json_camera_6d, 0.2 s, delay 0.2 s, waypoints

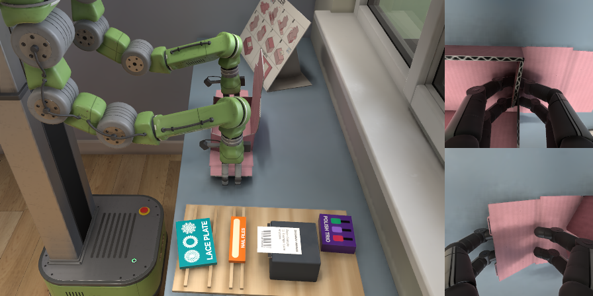R 27 75 1285, 1 66 75, 2 -75 66, 46, tips 18 -31 131, 18 31 131, -18 31 131, -18 -31 131. L 37 -135 1528, 8 77 63, 3 -63 77, 0, tips 18 1 142, 18 -13 143, -18 -6 139, -18 7 139. Base. Camera 1623, 0 -77 -64
{"right": {"position": [0.027, 0.075, 1.285], "rotation": [-1.000, -0.007, 0.015, 0.015, -0.748, 0.664], "gripper": 0.046, "thumb": [0.018, -0.031, 0.131], "index": [0.018, 0.031, 0.131], "middle": [-0.018, 0.031, 0.131], "ring": [-0.018, -0.031, 0.131]}, "left": {"position": [0.037, -0.135, 1.528], "rotation": [-0.996, 0.043, 0.073, 0.029, -0.632, 0.774], "gripper": 0.000, "thumb": [0.018, 0.001, 0.142], "index": [0.018, -0.013, 0.143], "middle": [-0.018, -0.006, 0.139], "ring": [-0.018, 0.007, 0.139]}, "base": [0.000, 0.000, 0.000]}

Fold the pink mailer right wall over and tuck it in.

{"right": {"position": [0.029, 0.043, 1.305], "rotation": [-1.000, -0.015, 0.018, 0.024, -0.602, 0.798], "gripper": 0.045, "thumb": [0.018, -0.031, 0.131], "index": [0.018, 0.030, 0.131], "middle": [-0.018, 0.032, 0.131], "ring": [-0.018, -0.031, 0.131]}, "left": {"position": [0.035, -0.129, 1.534], "rotation": [-0.997, 0.041, 0.070, 0.028, -0.635, 0.772], "gripper": 0.000, "thumb": [0.018, -0.009, 0.137], "index": [0.018, 0.002, 0.138], "middle": [-0.018, 0.008, 0.132], "ring": [-0.018, -0.007, 0.132]}, "base": [0.000, 0.000, 0.000]}
